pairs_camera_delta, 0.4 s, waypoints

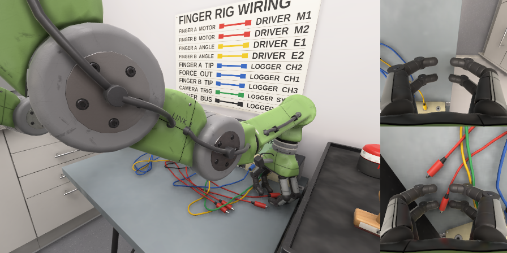R 228 207 545, -14 96 26, -42 -29 86, 20, tips 18 -18 130, 18 18 130, -18 18 130, -18 -18 131. L -303 49 810, -1 95 32, -75 -22 62, 20, tips 18 18 131, 18 -18 130, -18 -19 131, -18 18 130. Base. Camera 370, 1 -95 -32

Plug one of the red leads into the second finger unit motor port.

R: position x=-7 y=+5 z=+3 rotation rx=+3.0 ry=+10.4 rz=-4.0 grip=-6 thumb thumb_x=+0 thumb_y=+4 thumb_z=+0 index index_x=+0 index_y=-4 index_z=+0 middle middle_x=+0 middle_y=-3 middle_z=+0 ring ring_x=+0 ring_y=+4 ring_z=+0 | L: position x=+0 y=+0 z=+0 rotation rx=-0.2 ry=-0.5 rz=-0.2 grip=-1 thumb thumb_x=+0 thumb_y=+1 thumb_z=+0 index index_x=+0 index_y=+0 index_z=+0 middle middle_x=+0 middle_y=+0 middle_z=+0 ring ring_x=+0 ring_y=+0 ring_z=+0 | base forward=+0 left=+0 turn_left=+0.0
